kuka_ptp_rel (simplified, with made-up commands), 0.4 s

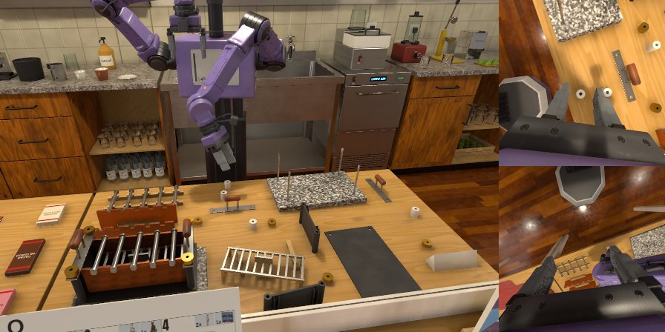R joints 147 29 76 103 102 116 -149, 355 -58 425, 0 0 -100, 0 100 0, 94. L joints 125 -13 28 83 -30 -71 -28, 535 86 100, 12 42 -90, 95 -30 -1, 42. Torso joints 748. Base. Camera 1496 200 636, -87 -4 -49, -4 100 0

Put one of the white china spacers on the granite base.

R: PTP_REL {A1 0.03, A2 0.04, A3 -0.05, A4 -0.08, A5 -0.03, A6 0.09, A7 -0.16}
L: PTP_REL {A1 -2.03, A2 0.87, A3 1.17, A4 -0.86, A5 -2.61, A6 -0.99, A7 1.48}
